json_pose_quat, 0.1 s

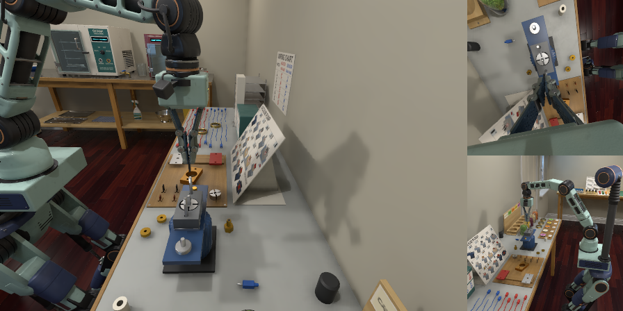R 554 -146 275, 0 1 -100, -100 0 0, 3. Base. Camera 631 -600 514, 6 88 -47, 100 -5 3
{"arm": {"position": [0.554, -0.146, 0.275], "rotation": [0.003, -0.706, 0.708, 0.003], "gripper": 0.003}, "base": [0.000, 0.000, 0.000]}

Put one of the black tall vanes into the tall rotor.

{"arm": {"position": [0.554, -0.163, 0.255], "rotation": [0.002, -0.706, 0.708, 0.001], "gripper": 0.000}}
